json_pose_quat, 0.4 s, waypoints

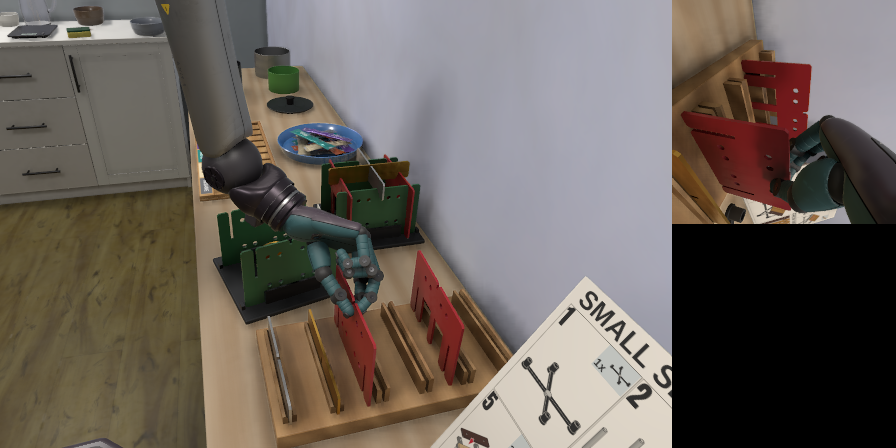R 552 -184 123, 1 -78 -63, 100 -1 2, 0, tips 15 39 125, 24 54 126, 6 54 125, -10 40 65, -21 39 59. Camera 365 -628 553, 28 79 -54, 95 -32 3
{"arm": {"position": [0.552, -0.184, 0.123], "rotation": [0.310, 0.644, 0.633, -0.298], "gripper": 0.000, "thumb": [0.015, 0.039, 0.125], "index": [0.024, 0.054, 0.126], "middle": [0.006, 0.054, 0.125], "ring": [-0.010, 0.040, 0.065], "little": [-0.021, 0.039, 0.059]}}

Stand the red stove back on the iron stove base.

{"arm": {"position": [0.552, -0.184, 0.129], "thumb": [0.017, 0.058, 0.117], "index": [0.022, 0.044, 0.122], "middle": [0.006, 0.046, 0.121], "ring": [-0.010, 0.040, 0.060], "little": [-0.020, 0.040, 0.055]}}
